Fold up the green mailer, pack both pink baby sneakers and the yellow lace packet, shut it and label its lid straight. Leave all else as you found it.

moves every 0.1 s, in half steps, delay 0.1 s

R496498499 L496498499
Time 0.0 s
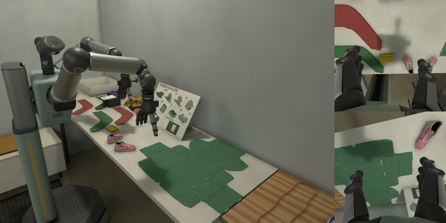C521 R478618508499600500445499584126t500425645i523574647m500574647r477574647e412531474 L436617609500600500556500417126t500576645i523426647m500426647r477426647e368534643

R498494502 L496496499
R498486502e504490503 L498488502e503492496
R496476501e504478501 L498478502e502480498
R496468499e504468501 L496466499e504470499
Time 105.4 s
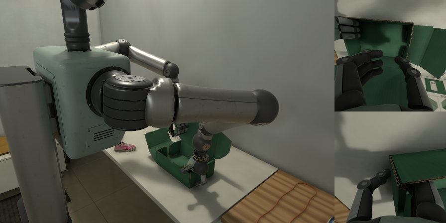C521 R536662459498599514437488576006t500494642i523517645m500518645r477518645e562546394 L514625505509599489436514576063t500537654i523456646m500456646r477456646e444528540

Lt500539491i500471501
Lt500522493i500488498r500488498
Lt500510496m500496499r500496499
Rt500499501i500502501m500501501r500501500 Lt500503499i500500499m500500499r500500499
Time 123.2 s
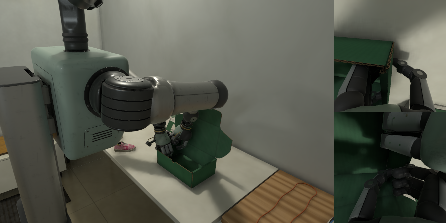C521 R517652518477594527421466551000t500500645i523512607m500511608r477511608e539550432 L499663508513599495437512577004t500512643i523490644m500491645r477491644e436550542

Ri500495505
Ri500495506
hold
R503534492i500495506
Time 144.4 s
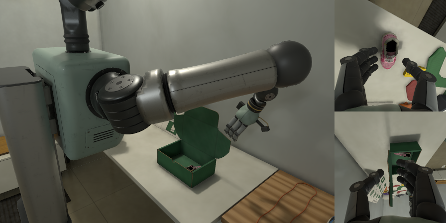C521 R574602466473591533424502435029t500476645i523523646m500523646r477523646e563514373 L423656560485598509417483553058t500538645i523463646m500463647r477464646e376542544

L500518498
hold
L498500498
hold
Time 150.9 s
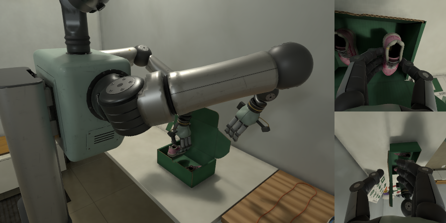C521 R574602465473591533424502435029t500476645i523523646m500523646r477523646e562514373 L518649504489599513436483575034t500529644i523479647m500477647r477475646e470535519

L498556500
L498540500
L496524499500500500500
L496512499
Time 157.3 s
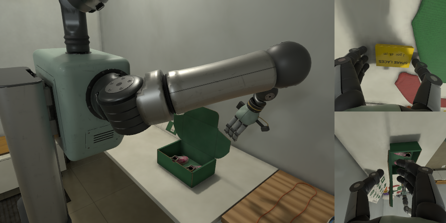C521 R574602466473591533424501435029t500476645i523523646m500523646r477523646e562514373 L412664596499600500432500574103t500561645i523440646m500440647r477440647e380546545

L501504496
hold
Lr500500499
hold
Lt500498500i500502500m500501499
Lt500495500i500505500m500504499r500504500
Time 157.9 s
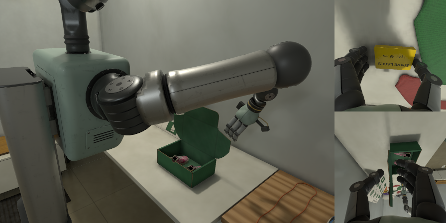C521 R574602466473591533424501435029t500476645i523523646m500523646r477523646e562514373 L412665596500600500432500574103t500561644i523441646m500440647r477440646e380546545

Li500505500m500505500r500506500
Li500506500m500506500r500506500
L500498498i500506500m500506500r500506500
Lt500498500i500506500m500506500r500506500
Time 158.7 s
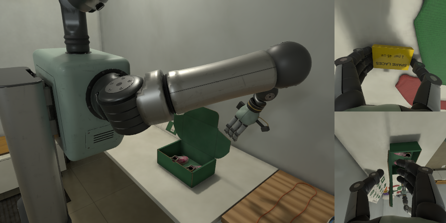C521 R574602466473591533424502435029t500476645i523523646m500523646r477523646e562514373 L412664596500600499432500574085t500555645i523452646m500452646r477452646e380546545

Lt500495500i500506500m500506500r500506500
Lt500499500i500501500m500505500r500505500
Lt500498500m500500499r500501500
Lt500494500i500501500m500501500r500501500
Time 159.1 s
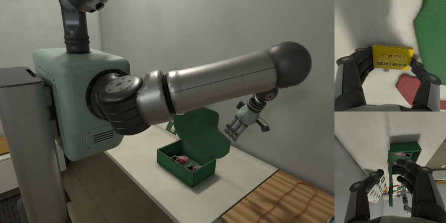C521 R574602466473591533424502435029t500476645i523523646m500523646r477523646e562514373 L412664596500600499432500574081t500553645i523454647m500454646r477454646e380546545

Lt500489500i500503500m500502500r500503500
Lt500489500i500504500m500504500r500504500
L500496498t500488500i500507500m500507500r500507500
L500476498
L500448498
L498416498
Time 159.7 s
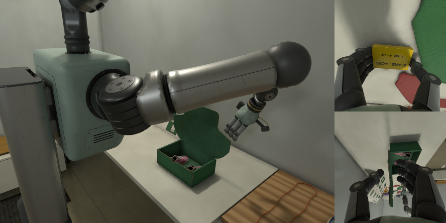C521 R574602466473591533424501435029t500476645i523523646m500523646r477523646e562514373 L412659596500600500432500574080t500552645i523455647m500455646r477455646e378544545

L500394498
L510394489500504500500
L523410479500510500500
L546444462500516502500
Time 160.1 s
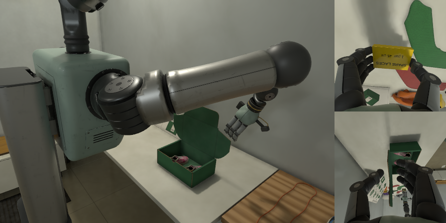C521 R573601466473591533424502435029t500476645i523523646m500523646r477523646e562514373 L415638594500600500435500576080t500552645i523455647m500455646r477455646e370538542

L568474445500524502500
Re499500506 L584494433500530500500e529490512
L587504427498532500500
L587502427500530500500
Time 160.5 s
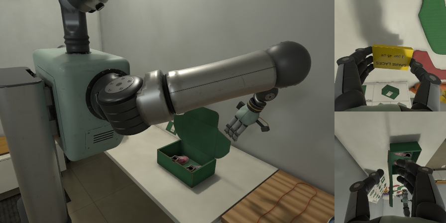C521 R574602466473591533424501435029t500476645i523523646m500523646r477523646e562514373 L432636581500600500452500588080t500552645i523455647m500455646r477455646e374537544

L582500428500528500500
L584496429498530500500
L584496431498530500500
L582496430500530498500e567490513
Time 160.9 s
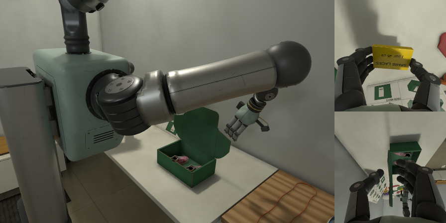C521 R574602466473591533424502435029t500476645i523523646m500523646r477523646e562514373 L450636566499600500473500596080t500552645i523455647m500455646r477455646e385536547

L580496430500530498500
L582494430500530498500
L582496432498528500500
L580498430498530500500
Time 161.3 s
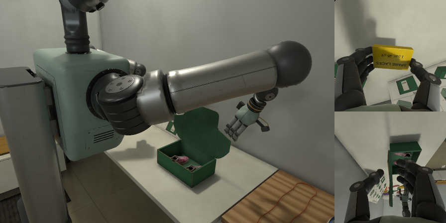C521 R574602466473591533424502435029t500476645i523523646m500523646r477523646e562514373 L468635551500600500495500600080t500552645i523455647m500455646r477455646e401535549

L578498430500530500500e589496498
L577496426500532498500e592490492
Re501504506 L573496425500532498500e586496488
L571498423500532500500e587502486
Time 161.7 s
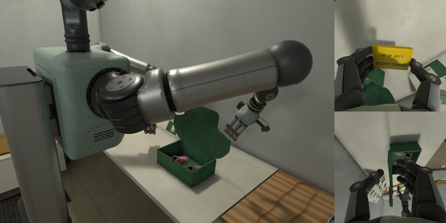C521 R574602466473591533424502435029t500476645i523523646m500523646r477523646e563514373 L486635535500600500519500598080t500552645i523455647m500455646r477455646e420533548

L569500423500532500500e588504480
L571496423498532498500e589500472
L571498423498532500500
L571498421500532500500
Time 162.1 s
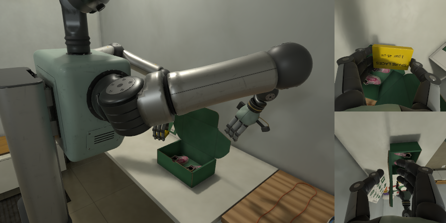C521 R574602465473591533424502435029t500476645i523523646m500523646r477523646e562515373 L502635518500600499543501590080t500552645i523455647m500455646r477455646e439534542

L571498421500532498500
L571498423500532498500
L571498425500532500500
L571496421500534500500e586498433
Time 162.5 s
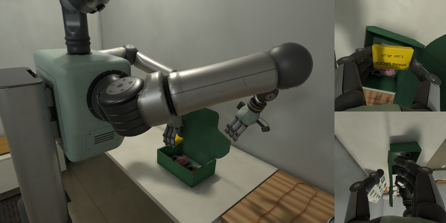C521 R574602465473591533424502435029t500476645i523523646m500523646r477523646e562514373 L518635501499600500564500577080t500552645i523455647m500455646r477455646e458534531

L567498424500532498500e576494434
L543522451500520498500e551512450
L517546480498508498500e523532477
L498536498498502498500
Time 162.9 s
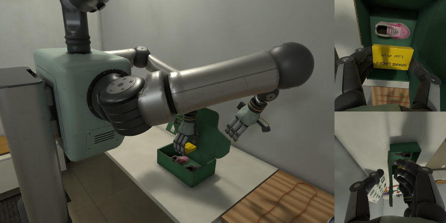C521 R574602465473590533424502435029t500476645i523523646m500523646r477523646e562514373 L528640490500600500575500566080t500552645i523455647m500455646r477455646e469537521

L495510503
hold
hold
hold
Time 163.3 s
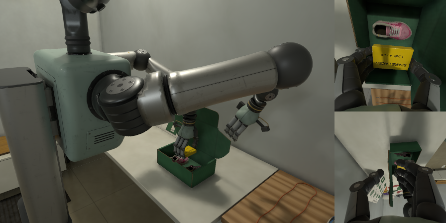C521 R574602465473591533424502435029t500476645i523523646m500523646r477523646e562514373 L528642490500600499575500566080t500552645i523455647m500455646r477455646e469538521

hold
L496500501
L494500503
hold
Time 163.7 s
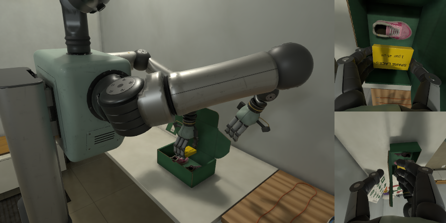C521 R574602465473591533424501435029t500476645i523523646m500523646r477523646e562514373 L528642491500600499575500566080t500552645i523455647m500455646r477455646e469538521

hold
hold
L496532501
L494566503
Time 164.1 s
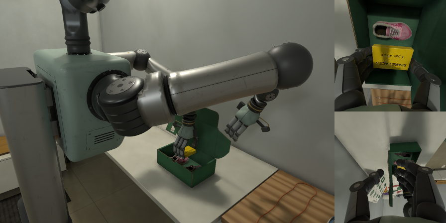C521 R574602465473591533424502435029t500476645i523523646m500523646r477523646e562514373 L528645491500600500575500566080t500552645i523455647m500455646r477455646e469539521

L494578501
L496568499500500500500
L496556497
L498538500
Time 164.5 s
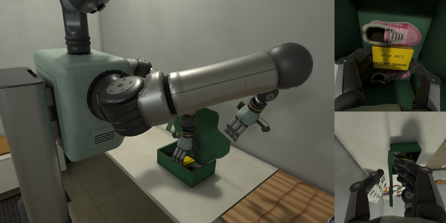C521 R574602465473591533424501435029t500476645i523523646m500523646r477523646e562514373 L527660491500600499575501566080t500552645i523455647m500455646r477455646e470549518

L498522500
L496512499
L496506501
L496504501
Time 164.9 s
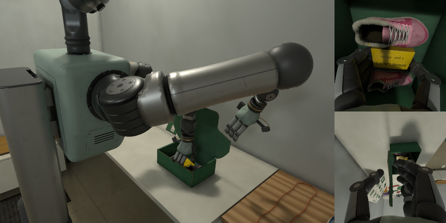C521 R574602465473591533424502435029t500476645i523523646m500523646r477523646e562514373 L527663491500600500575500566079t500552644i523455647m500455646r477455647e471551517

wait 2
Lt500494500i500503500m500503500r500503500
Lt500501500i500501500m500501500r500500501
Li500499500m500499500r500499500
Lr500499500
Lt500501500i500499500m500499500
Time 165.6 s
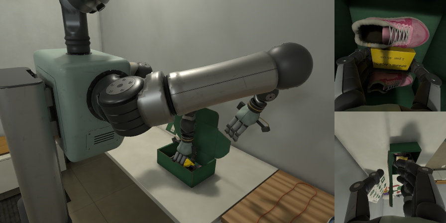C521 R574602465473591533424501435029t500476645i523523646m500523646r477523646e562514373 L527664491500600500575500566083t500554644i523454646m500453646r477454647e471552517

L496498499i500498500m500499500r500499500
Lt500504500i500494500m500495500r500495500
Lt500503500i500493500m500495500r500494500
Lt500501500i500495500
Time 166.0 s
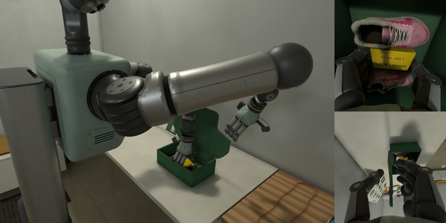C521 R574602465473591533424502435029t500476645i523523646m500523646r477523646e562514373 L527664491500600500575500566089t500556644i523450647m500450646r477450647e470552518

Lt500498501i500498500
Lr500499500
Lt500498500
L498494500
L498484500t500499500
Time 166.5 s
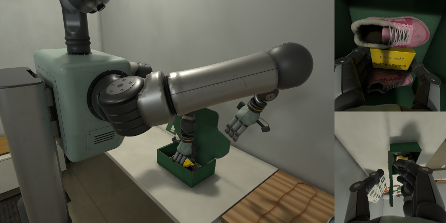C521 R574602465473591533424502435029t500476645i523523646m500523646r477523646e562514373 L527663491500600499575500566088t500554645i523448647m500448646r477448647e470551518

L498466500
L498446502
L498424502
L498402502
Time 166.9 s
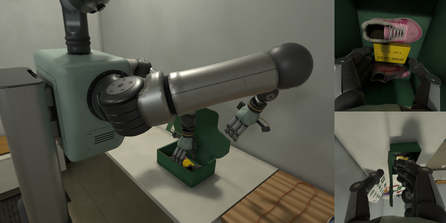C521 R574602465473591533424501435029t500476645i523523646m500523646r477523646e562514373 L527652491500600500575500566088t500554645i523448647m500448646r477448647e469545520

Re501502506 L494394501e492432511
L489396507e488426511
L475406521e478422515
L452424544e455436532
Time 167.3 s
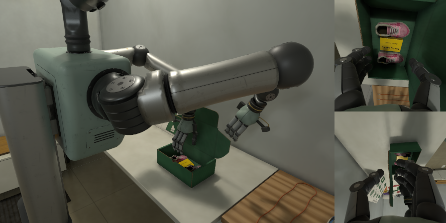C521 R574602465473590533424502435029t500476645i523523646m500523646r477523646e563514373 L525630493500600500575500566088t500554645i523448647m500448646r477448647e465528524

L438436558e437452544
L438436558500500500500
L440436556
L444436555e434444523
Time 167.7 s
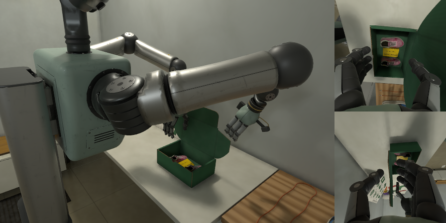C521 R574602466473591533424501435029t500476645i523523646m500523646r477523646e563514373 L513616505501600500575500566088t500554645i523448647m500448646r477448647e450518534

L454442558496500497500e431448521
L469452562491500493500e428476526
L482466572484500488500e425498530
L495478584478500485500e427520532
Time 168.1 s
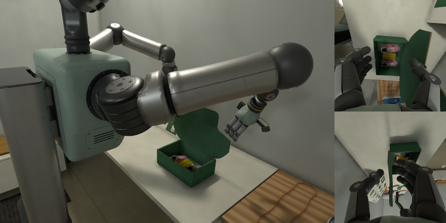C521 R574602465473590533424502435029t500476645i523523646m500523646r477523646e563514373 L506606519506600493575500566087t500554645i523448647m500448646r477448647e432511540

L506486588474500480500e440536528
L514490591473500478500
L513492583475500478500
L510490572478498481500
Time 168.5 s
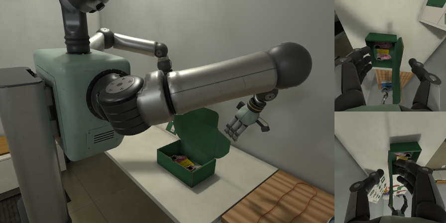C521 R574602466473591533424502435029t500476645i523523646m500523646r477523646e563515373 L509603539521594473576502565087t500554645i523448647m500448646r477448647e420518545

L506492547486498486500
L502496518495500493500
hold
L499498496500500500500
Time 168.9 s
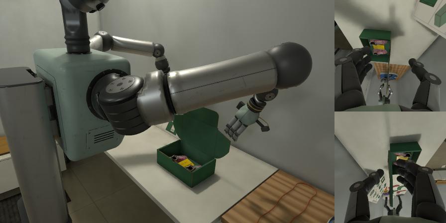C521 R574602466473591533424502435029t500476645i523523646m500523646r477523646e563514373 L509602545527591467575502566087t500554645i523448647m500448646r477448647e419520546

hold
hold
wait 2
L501500496
hold
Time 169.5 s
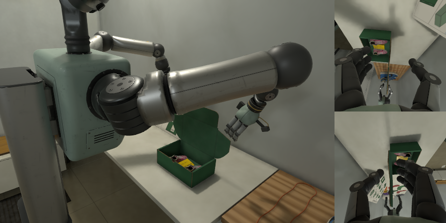C521 R574602466473591533424502435029t500476645i523523646m500523646r477523646e563514373 L509602545527590467575502566087t500554645i523448647m500448646r477448647e419520546

L499498496
hold
hold
R498502502t500501500i500499500m500499500r500499500 L498502498t500498500i500502500m500502500r500501500
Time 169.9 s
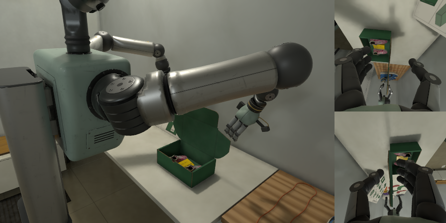C521 R574602466473591533424502435029t500476645i523523646m500523646r477523646e563514373 L510602544527590467575502566087t500554645i523448647m500448646r477448647e419520546

R497504504t500504500i500496500m500496500r500495500 L501504496t500495500i500505500m500506500r500505500
R497506504498500500500 L501506494t500492500i500509500m500509500r500508500
R498504502t500504500i500496500m500495500r500495500 L501504494t500489500i500511500m500511500r500511500
R496504501500500502500t500504500i500496500m500496500 L499504496t500491500i500512500m500512500r500511500
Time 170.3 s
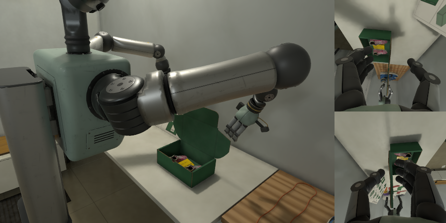C521 R574603467473591532424501435022t500479645i523519646m500519646r477518646e563515375 L510604544526590467575502566073t500547645i523455647m500456646r477455647e419521546

R496504501500500502500t500504499i500498500m500498500 L499504496t500493500i500512500m500512500r500512500
R496506501t500500501i500500501 L499504496t500495500i500512500m500512500r500512500
R498504502t500501500i500499500m500499500r500499500 L501502496t500494500i500512500m500512500r500512500
R497504504500500502500t500508498i500496499m500496499r500496499 L501504496t500491500i500512500m500512500r500512500
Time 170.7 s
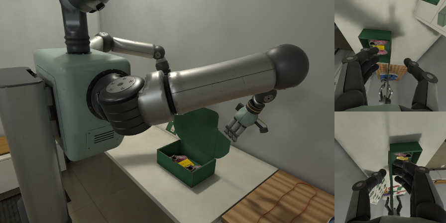C521 R573604467472591532424500435018t500481645i523518647m500517646r477517646e563516376 L510605544527590467575502566053t500540645i523469647m500470646r477469647e419521546

R497504504t500501500i500498500m500499500r500499500 L501504496t500489500i500512500m500512500r500512500
R498504502t500504499i500498500m500498500r500498500 L499504496t500488500i500511500m500510500r500512500
R498504502498500500500t500497501i500501501m500501501r500501501 L499504494t500488500i500505500m500505500r500506500
R497504504t500498501 L499504494t500488500i500505500m500504500r500505500
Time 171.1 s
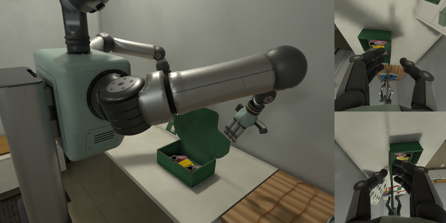C521 R573606468471591531424499435012t500485644i523515647m500515646r477515646e563516378 L511606543526590467575502566029t500529645i523481647m500482646r477481647e420522547

R495504503r500501500 L501504496t500499500i500501500m500501500
R498504502 L501504496t500497499i500504499m500504499r500504499
R498508502500500502500 L501506494500500502500t500498500i500501500m500501500r500501500
R493518505 L503518490t500495500
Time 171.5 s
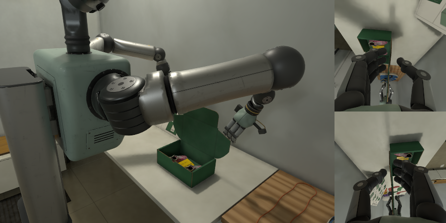C521 R573607469471591531424498434015t500483645i523516647m500516647r477516646e563517379 L511608542526591467575503566021t500524645i523484646m500484646r477485647e421523546

R488532511 L508530487500500500500t500495500
R484542514500498500500 L512542484500502498500t500498500
R482546514500500500500 L513546482500500500500t500497499i500502499m500502500r500502499
R481532507500518498500 L507532481500482500500t500499500i500501500m500500501r500500499
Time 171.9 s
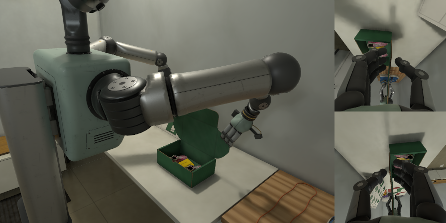C521 R570616473470591530425497434015t500483645i523516647m500516647r477516646e563522383 L514617539525591466576503565018t500520645i523484647m500484646r477484647e424527546

R480512499500540498500e506512471 L499512480502460500500t500498500m500501500r500501500
R477498493500556500500 L489498478502444500500t500496499i500502500m500502500r500502500
R477490491500566500500 L487490478502434500500t500499500i500499500m500500499r500499500
R477494491500566498500 L489492478502434500500i500499500m500499500r500499500e469504504
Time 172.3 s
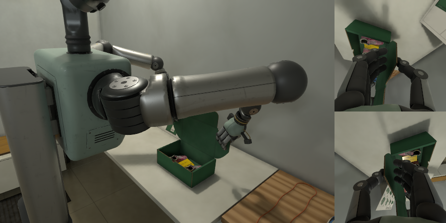C521 R566617472484591538405498467015t500483645i523516647m500516647r477516646e565525374 L513618535536591479545502589014t500517644i523485646m500486647r477486646e415531549

R476496495500562498500 L491496477500438500500
R475498495498560500500 L491500477500440502500
R471500494498560502500 L490500472500440502500t500499500
R468498498500560500500e498494526 L492498469502440502500t500498500
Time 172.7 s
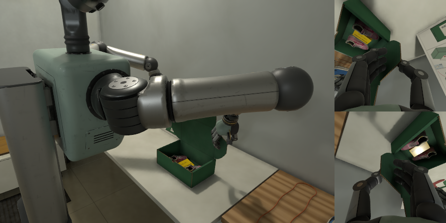C521 R562617471504591540401499514018t500480646i523516647m500516647r477517647e565527371 L511618531541591498500502600018t500520645i523484647m500484647r477483647e412532549

R466498499500558500500 L496498469502442502500
R467498504498558500500t500504499 L500498468500440500500t500496499
R469498508498560500500t500505498 L502500468500440500500t500495499
R470498512500558500500 L506500469500442502500t500494499e586484479
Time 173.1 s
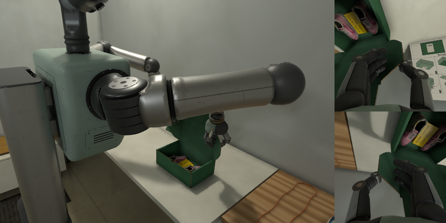C521 R556617471522592534417500555019t500479646i523516647m500516647r477517647e564525382 L511617525537591517457501590019t500521646i523484647m500484647r477483647e422531547

R472498514500556500500t500506498r500498500 L510498469500444502500t500493498e595470471
R474498515498554500500t500506498e475488592 L512498471502446502500t500493498r500502500e596458463
R476498515498552500500t500506498r500499500e467478594 L512498473502448502500r500501500e593450454
R478498515498544500500t500506498e462470584 L511498477502454502500t500494498e583456453
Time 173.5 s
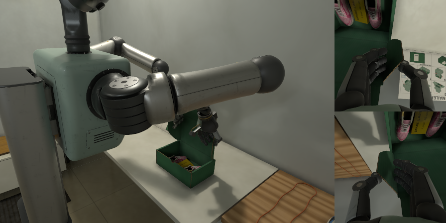C521 R551617474534592522445500584017t500481645i523516647m500516647r477515647e559522400 L513618520527592530425500566016t500518645i523484647m500484647r477484647e441523540

R482496512498536500500t500506498r500501500e464472570 L509498481502462502500e566468457
R489496507498522500500e476484541 L504498488500478502500e538484475
R494498501 Le514494490
hold
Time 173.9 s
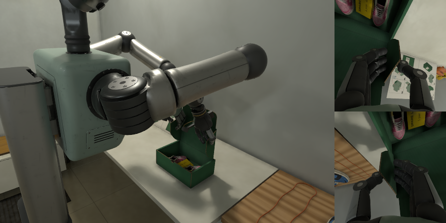C521 R549617476537592515461501592015t500483645i523516647m500516647r477516647e555518409 L514618518520592535414499551014t500516645i523484647m500484647r477485647e450518534

hold
Lt500497499
R500498498500494500500t500502499i500501500m500502500r500501500 L498498500500506500500t500499499i500499500m500499500r500498500
R507498491502466500500t500497499i500505500m500505500r500505500 L491498507500534500500t500503499i500495500m500495500r500495500e463490519
R513498480502438500500t500492500i500508500m500509500r500508500 L484498514498564498500t500508499i500492500m500492500r500491500e420490540
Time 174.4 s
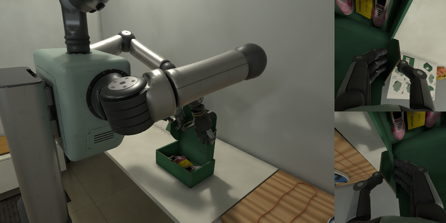C521 R549617476536592517456501590015t500483644i523516647m500516647r477517647e557518404 L514618518522592533417499556015t500516645i523484647m500484647r477484647e446517536

R515496478502430500500t500489500i500509500m500509500r500509500 L482496516498570498500t500513500i500489500m500489500r500489500
R515498480502434500500t500490500 L483496518498564498500t500517499i500488500m500488500r500488500
R519498482500438500500t500492500 L485500520498562498500t500520499i500488500m500488500r500488500
R522500485500438500500t500496500 L489500523500564498500t500515500i500488500m500488500r500488500
